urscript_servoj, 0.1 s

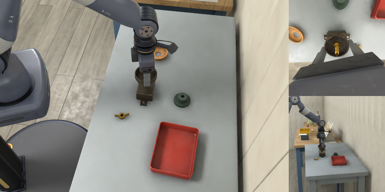R joints 10 40 88 0 52 0, 512 -82 108, 0 0 -100, -18 -98 0, 74. Torso joints 528. Camera 339 -721 904, 15 56 -81, 96 -26 -1
servoj([0.1779, 0.6961, 1.5339, -0.0036, 0.9077, 0.0022])
rq_move(83)
set_torso([0.528])

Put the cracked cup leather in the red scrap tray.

servoj([0.1771, 0.6744, 1.5242, -0.0035, 0.9389, 0.0027])
rq_move(106)
